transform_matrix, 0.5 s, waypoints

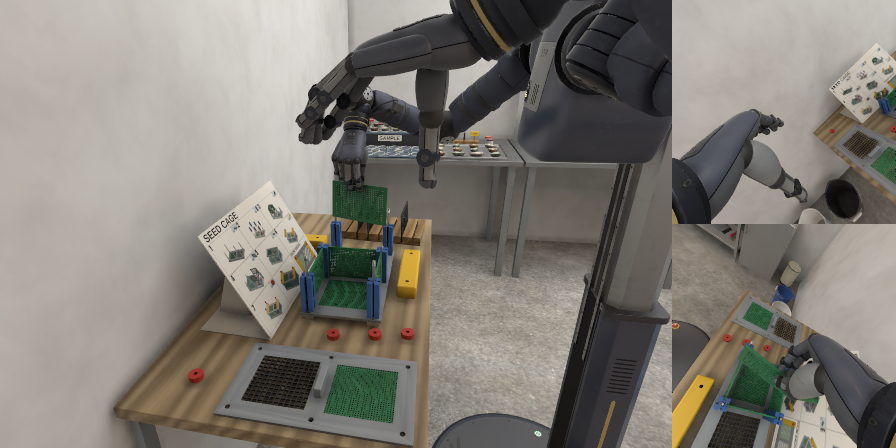R 474 -102 323, -7 -9 -99, 15 98 -10, 0, tips 16 41 124, 21 55 123, 4 53 121, -10 40 66, -22 39 60. L 360 470 551, 29 -9 -95, -91 27 -30, 96, tips 15 12 123, 21 -106 124, 4 -106 125, -13 -107 122, -28 -104 102. Base. Camera 305 863 647, 21 -89 -40, -98 -22 -3
right matrix: -0.987 0.146 -0.068 0.474 0.152 0.984 -0.090 -0.102 0.054 -0.099 -0.994 0.323; gripper: 0.000; thumb: 0.016 0.041 0.124; index: 0.021 0.055 0.123; middle: 0.004 0.053 0.121; ring: -0.010 0.040 0.066; little: -0.022 0.039 0.060
left matrix: -0.288 -0.913 0.290 0.360 -0.958 0.274 -0.090 0.470 0.003 -0.303 -0.953 0.551; gripper: 0.096; thumb: 0.015 0.012 0.123; index: 0.021 -0.106 0.124; middle: 0.004 -0.106 0.125; ring: -0.013 -0.107 0.122; little: -0.028 -0.104 0.102
base: 0.000 0.000 0.000

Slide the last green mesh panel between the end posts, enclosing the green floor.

right matrix: -0.993 -0.108 -0.048 0.506 -0.102 0.988 -0.115 -0.002 0.060 -0.109 -0.992 0.308; thumb: 0.018 0.056 0.118; index: 0.021 0.047 0.119; middle: 0.004 0.048 0.117; ring: -0.010 0.040 0.067; little: -0.021 0.039 0.060
left matrix: -0.288 -0.913 0.290 0.360 -0.958 0.274 -0.091 0.470 0.003 -0.304 -0.953 0.551
